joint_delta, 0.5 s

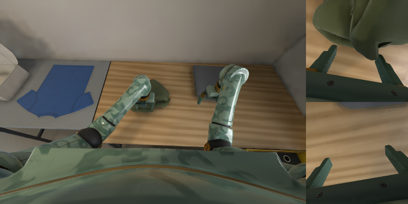R joints 19 -5 15 100 108 151 100, 415 -302 904, 0 0 -100, 0 -100 0, 110. L joints 25 1 -38 84 58 -125 82, 408 57 848, 0 0 -100, 0 -100 0, 80. Torso joints 435. Base. Camera 103 1 1454, 49 1 -87, 2 -100 0

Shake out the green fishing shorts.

R500500500500501499501500 L515489465417449605452470 B500500500
